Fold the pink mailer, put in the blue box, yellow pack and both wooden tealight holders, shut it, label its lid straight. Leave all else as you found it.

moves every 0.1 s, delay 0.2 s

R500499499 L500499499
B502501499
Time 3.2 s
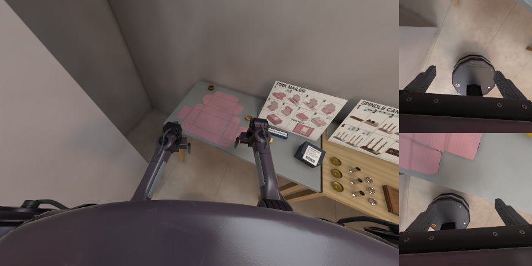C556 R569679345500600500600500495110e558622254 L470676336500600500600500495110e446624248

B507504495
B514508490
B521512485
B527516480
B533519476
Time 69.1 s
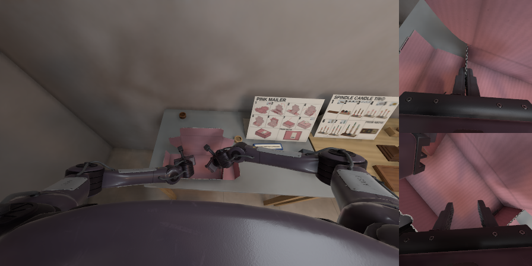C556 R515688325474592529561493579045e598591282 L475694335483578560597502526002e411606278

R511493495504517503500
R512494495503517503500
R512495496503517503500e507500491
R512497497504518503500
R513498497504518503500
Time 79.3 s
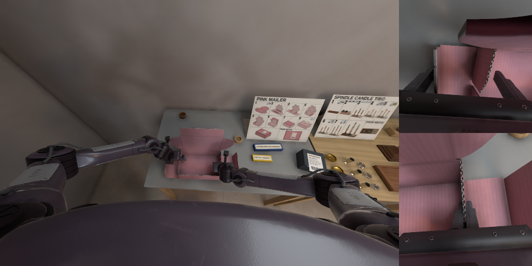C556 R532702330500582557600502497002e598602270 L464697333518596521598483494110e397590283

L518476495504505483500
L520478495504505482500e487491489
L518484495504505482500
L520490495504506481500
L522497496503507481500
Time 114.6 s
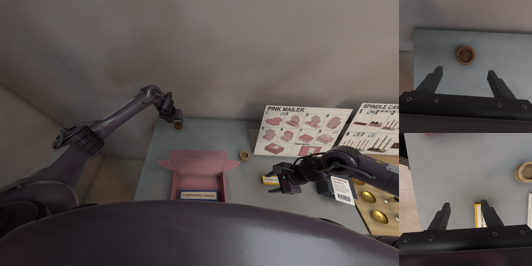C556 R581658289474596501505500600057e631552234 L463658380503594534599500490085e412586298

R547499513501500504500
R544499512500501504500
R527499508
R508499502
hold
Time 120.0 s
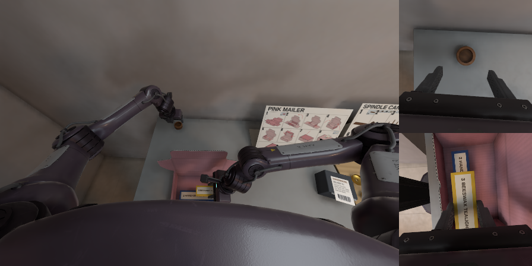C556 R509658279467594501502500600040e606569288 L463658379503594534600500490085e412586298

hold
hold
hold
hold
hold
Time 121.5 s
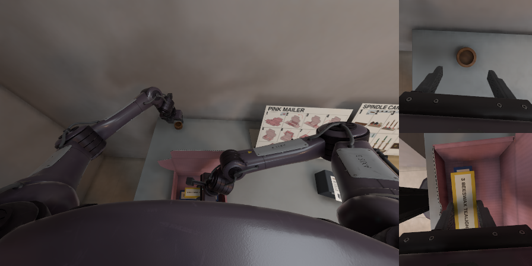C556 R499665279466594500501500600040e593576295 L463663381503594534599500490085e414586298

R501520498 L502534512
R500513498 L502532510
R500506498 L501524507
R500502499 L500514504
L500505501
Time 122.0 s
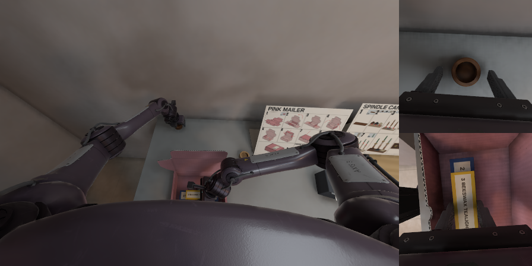C556 R499676278466594500501500600040e592583291 L464680388503594533599500490085e427590301

R500500499 L500501499
hold
R500499499500500500514 L500499498500500500460
L500498498500500500460
L500498498500500500460
L500499498500499500462
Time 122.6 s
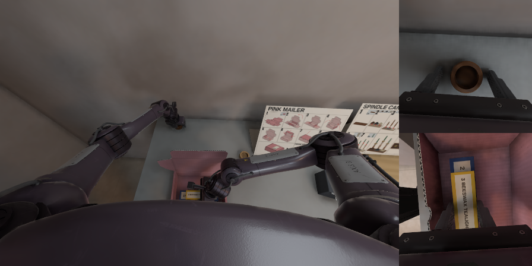C556 R499677278466594500501500600040e592583291 L464685390503594534599500490085e431590302

hold
hold
hold
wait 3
R500477499500500500491e501487507 L500483498
R502456499500500500486e504477509 L500467498
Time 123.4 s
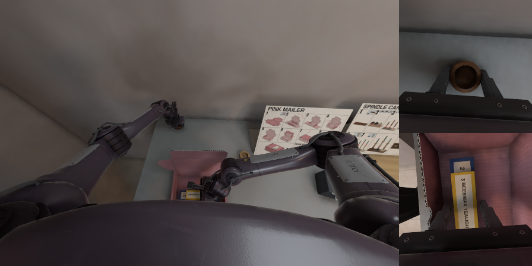C556 R499677278466594500501500600054e592583291 L464684390503594534600500491054e431590302

R511455500500501499500e511475504 L499460499
R522462500500503497500 L499461499
R535470501499504496500 L500461499e491487504
R546478502499505496500 L501465499e494487505
R550481503499506495500 L501478499e498492503
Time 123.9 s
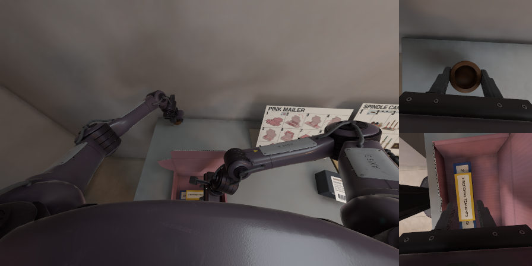C556 R504658279468595501503500600040e597572293 L464669390503594534600500491054e423587302

R551481502499506495500 L501492499500500500500e502497502
R550481503499506495500 Le503498502
R549482503498506495500
R547484507498505495500
R543487512499505495500
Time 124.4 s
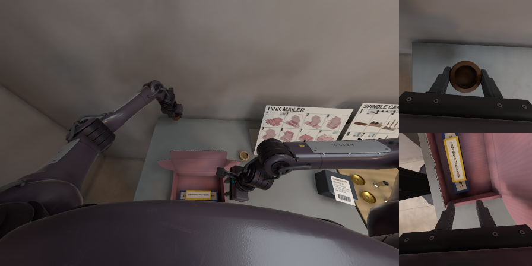C556 R530647281476597502514501599040e618559276 L464659390503594534600500491054e420583303

R535496524499506495500
R528504537499506495500
R523509544499506495500e493496517
R521510546499506494500
R520510546499506494500
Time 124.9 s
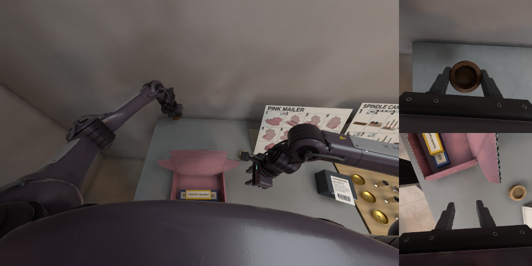C556 R552643293484599502525502597040e626553262 L463659390503594534600500491054e420583304

R520510545499506495500
R521510545500506496500
R521510545500505495500
R521510545499505495500e480500529
R519509542500506495500
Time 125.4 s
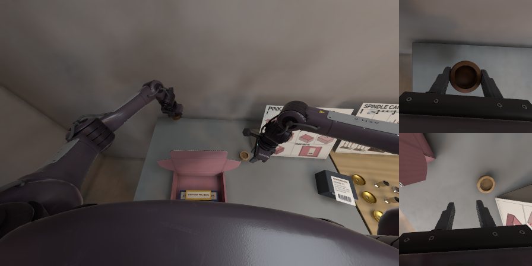C556 R564649318494600501536501593040e621552273 L463659390503594534600500491054e420583303

R511505526
R503501506500501499500
R500498498
hold
hold
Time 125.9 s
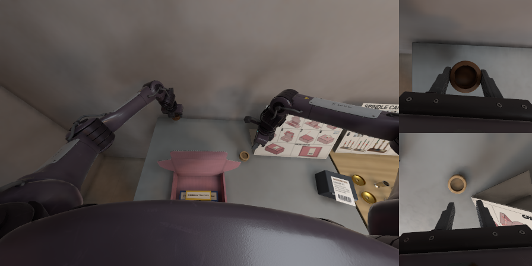C556 R572654335500600499543501590040e614553282 L464660389503594534600500491054e420583302

hold
hold
R498500499 L500499499
hold
hold
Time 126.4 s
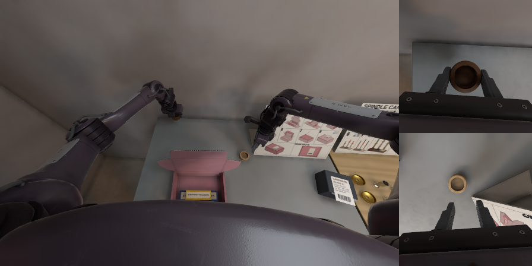C556 R572653335500600500543500590040e614553282 L463660390503594534600500491054e420583303

hold
R500497498 L500497499
R500490499e498491502 L500491499e504491502
R499482499e498483503 L500482498e503483501
R499476498e498479503 L499475498e503479501
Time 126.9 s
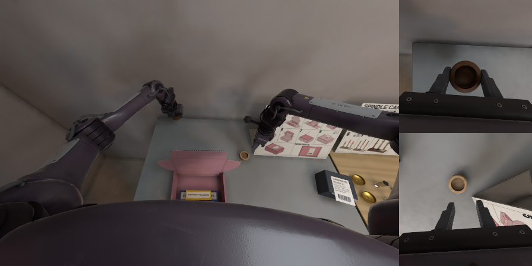C556 R572653335500600500543500590040e614553282 L464659390503594534600500491054e420583303

R499475497e498480502 L499475497e503478502
R499477499e498481503 L499478498e504479502
R500481499e497481503 L500480499e505480502
R500482499e497482503 L500482499e505480502
R499485499e497484504 L500485499e505481501
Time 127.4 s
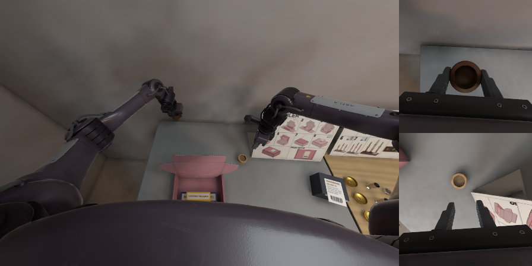C556 R572651335500600500543500590040e614554282 L464658390503594534600500491054e420584303

R499493499e496490504 Le505488501
hold
hold
hold
hold
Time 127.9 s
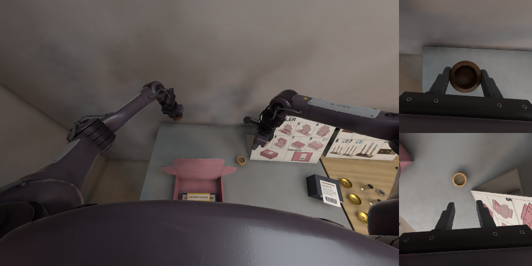C556 R572654335500600500543500590040e613553283 L464660390503594534600500491054e421583303

L499498498 B499500500
B492500500
B478500500
B463500500
B452501500
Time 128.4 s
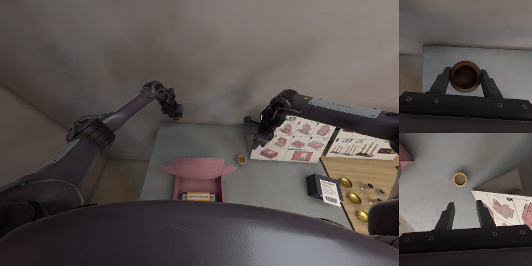C557 R571654334500600499543501590040e613553282 L464660389503594534600500491054e420583302

B446501500
B445500500
B451500500
B461500500
B476500500
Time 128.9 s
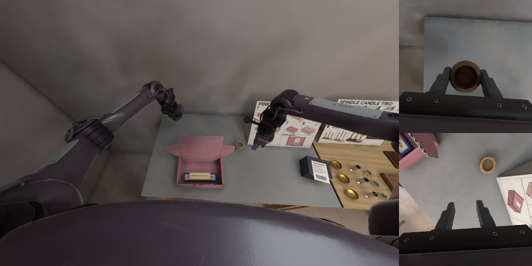C556 R572653336500600500543500590040e614553287 L464659390503594535600500491054e420584307

B491500500
hold
hold
hold
hold
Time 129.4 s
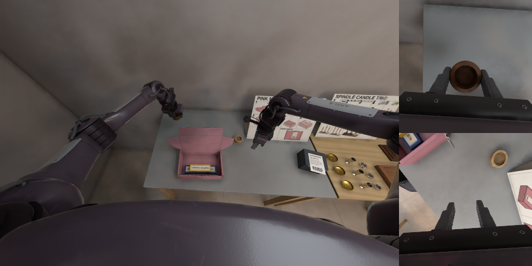C556 R572654336500600499543500590040e613553283 L464660391503594534600500491054e421583303

hold
hold
hold
hold
hold
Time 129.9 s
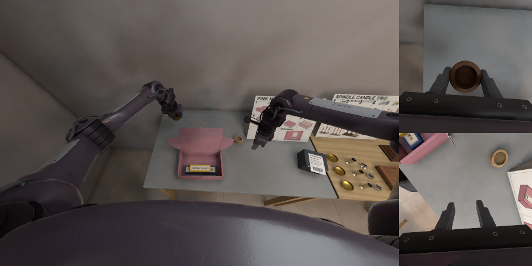C556 R572653335500600500543500590040e614553283 L464659390503594534600500491054e420584303

R498505505502507501504 L483499482
R497509510505514503508 L466498465
R496510511505517503500 L458499459
R496510512505517503512 L459499460
R497512514505517504500 L461500461
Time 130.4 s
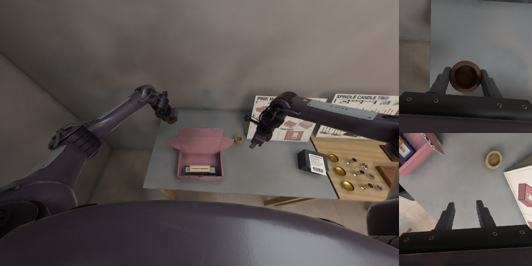C556 R571657338498600504555498583040e613555282 L454659380503594534600500491054e410585296

R499513515505517504504 L467501460
R499513514505516503500 L479500456
R499512513506516503504 L491499452e474489473
R499511513506517503500 L499499448
R499511513505517503504 L503500445
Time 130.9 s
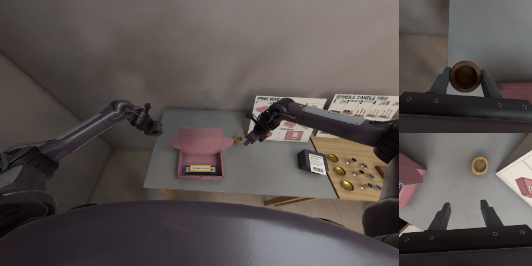C556 R570663346495599513577496564056e613561283 L439660360503594534600500491054e389583278

R498511513505516504500 L504500446
R499511513505516504504e494509504 L505500447
R499512513505516503500e493510504 L506500448
R499512513506517503504e492510505 L508501452
R499511513506517503500e492511504 L517505467
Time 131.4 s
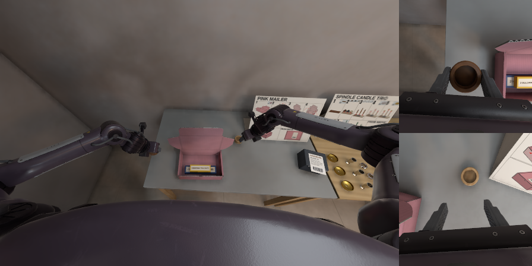C556 R569671356494597525595497532068e611566284 L440659329503594534600500491054e378576264

R499510512505515503500 L528510486
R500507508503509502500 L538515503
L544517515
L547517519
L547518517e540533528
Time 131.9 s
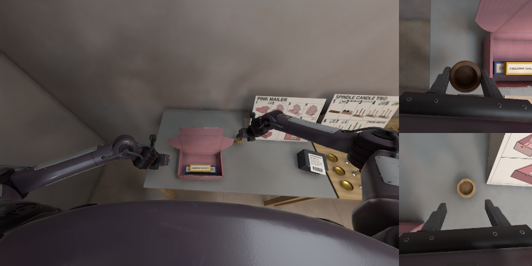C556 R569676362497594534600500508072e608572285 L455665320503594534600500491054e381582264

L546517516e541527526
L546516517e542523523
L546517518e543519521
L543516516e540514519
L526509510
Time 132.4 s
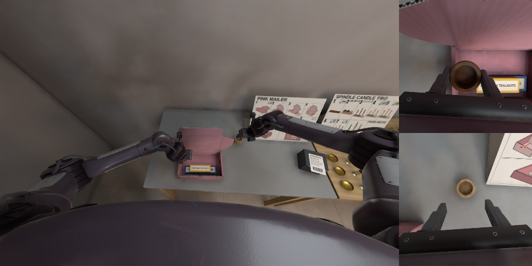C556 R568676362497594534600500508072e608572284 L478675329503594534600500491054e403600278

hold
L498499499
hold
hold
hold
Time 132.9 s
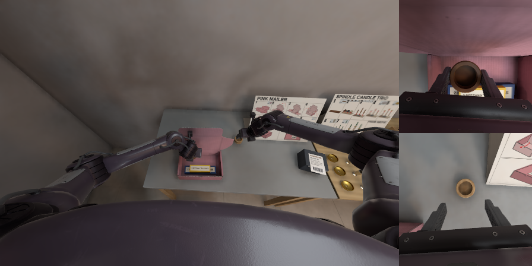C556 R568676361497594534600500508072e608571284 L490679334503594534600500491054e414603283

R499514506 L500518500
R498529512 L500536501
R497534514 L499542500
R497533515 L498539500
R498533513 L498528499
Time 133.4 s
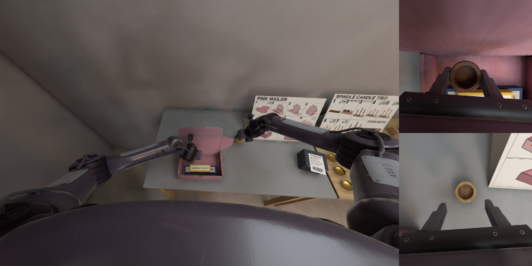C556 R568685365497594534600500508072e603575287 L490690334503594534600500491054e415604283

R499531510 L499515498e506500504
R499523507 L499506498
R499513504 L499502499
R499505501 L500501499
L500500498
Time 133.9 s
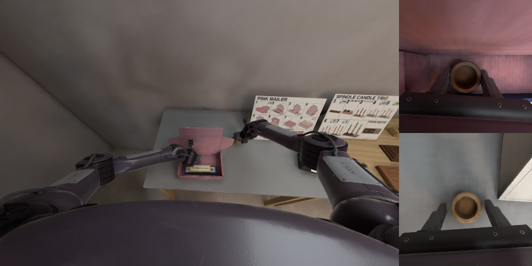C556 R568701372497594534600500508072e587586292 L490701334503594534600500491054e418605284

hold
R500499498500500500469 L500499499500500500514
hold
hold
hold
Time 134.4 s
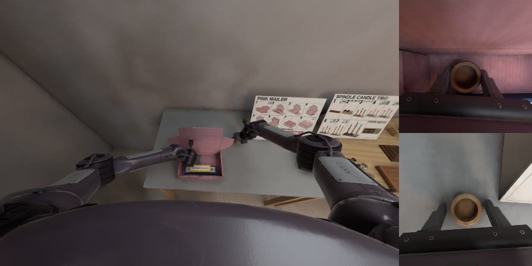C556 R568702372497594534600500508072e585588292 L490701334503594534600500491054e418605284

hold
hold
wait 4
R499497498
hold
R500498498
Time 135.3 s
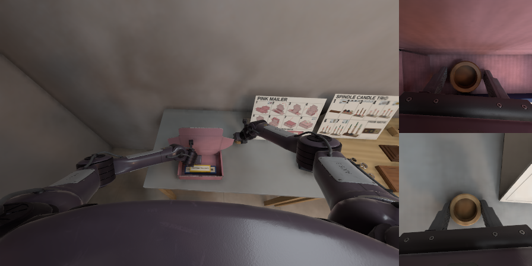C556 R568702372497594534600500508054e585588292 L490701334503594534600500491068e418605284

hold
hold
R500475498e514484502 L499477499500500500486
R500452498e529470501 L499455499500500500473
R500443497e530469498 L497450498
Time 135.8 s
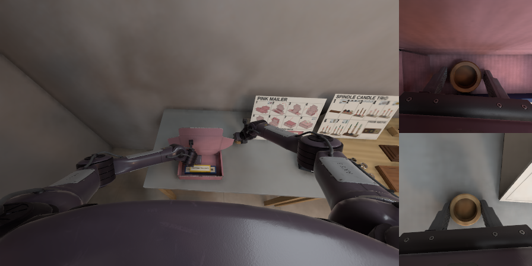C556 R567701372497594534600500508054e585588292 L490700334503594534600500491068e418605284

R499446492e526473496 L493455495500502500472
R497449485e526475491 L483467490498507502500
R496455475e526477487 L472480484496512503500
R495467464 L465488480495516503500
R493479456 L461492479495517504500
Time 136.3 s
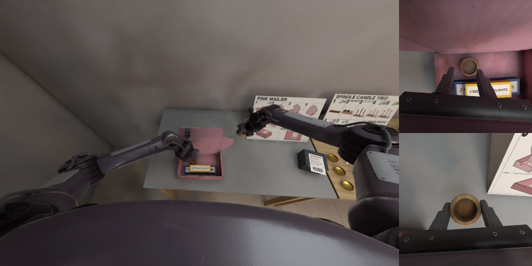C556 R567672367497594534600500508054e603571288 L485677331505595532599501483040e410602282

R493490450 L460494477495517504500
R494497446 L460494477495517504500
R494500445 L461494478495516503500
R494500445e514495478 L462494481495516503500
R494500446 L463495490495517504500
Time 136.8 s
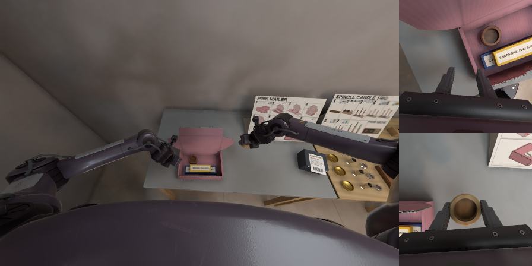C556 R564664342497594534600500508054e617566275 L464673320507597521588504452040e393592275

R492500450 L465497502495517504500
R484503462 L467498516495516504500
R475506479 L470499527495516504500
R464511499 L471500532495517503500
R456513515e468521542 L471500532495517503500
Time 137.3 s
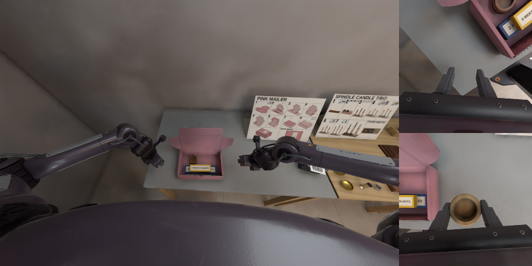C556 R559665318497594534600500508054e624565265 L446671320505599511570504429040e383581272

R452513520e461521544 L470500532495516504500
R452513519e458521538 L473500528496515504500
R452513518e456520533 L484499515498510502500
R453512518 L495498503
R453512518 L500498498500500501500
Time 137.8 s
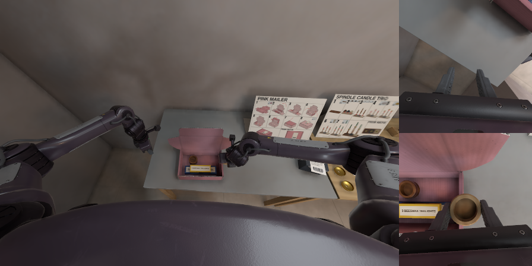C556 R533673325497594534600500508054e607576283 L429672337501600500542500409040e388580279

R457512517
R474507510
R493501503
hold
hold
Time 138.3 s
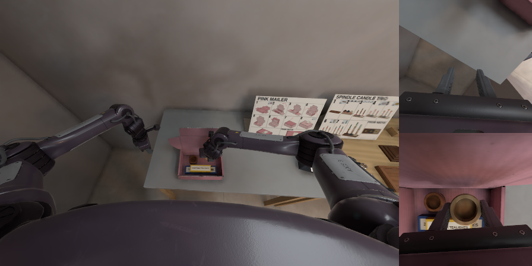C556 R513679333498594534600500508054e585586294 L429672338500600500541499409040e389580280

hold
R500500499
R500510500e495501502
R501527500e491506500
R502538499e489512497
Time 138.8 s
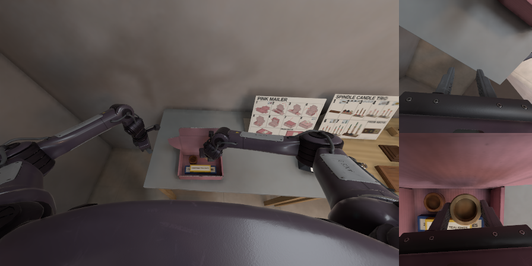C556 R513679334497594534600500508054e585586294 L429671338500600500541500409040e389580280

R502542498e486515496
R502535499e487513497
R502521499e491508498
R501510498
R500504498
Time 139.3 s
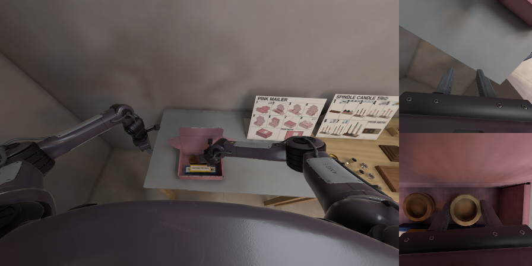C556 R513699334498594534600500508054e579591293 L429671338500600500541500409040e389580280

R501501499500501500514
hold
hold
hold
hold
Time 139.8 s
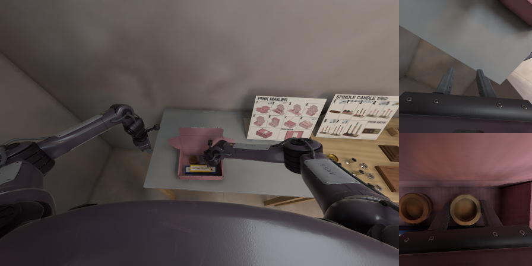C556 R513701334498594534600500507054e578593292 L429671338500600500541500409040e389580280

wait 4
R501500499
R502500499
R502500499
hold
hold
R501476499500500500483 L509493503502503493500
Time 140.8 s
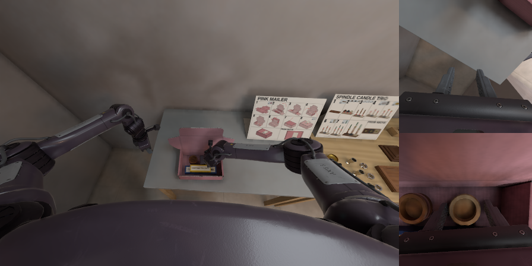C556 R514701334498594534600500507068e578593292 L429671338500600500541500409040e389580280

R501453499500500500467e516483506 L517487507503506486500
R503447499e517480506 L519484508503506484500
R505453498501498500500e517482503 L519485508503506484500
R510463498503492502500e526480498 L519485508503506484500
R515473496504487505500 L519484508504506484503
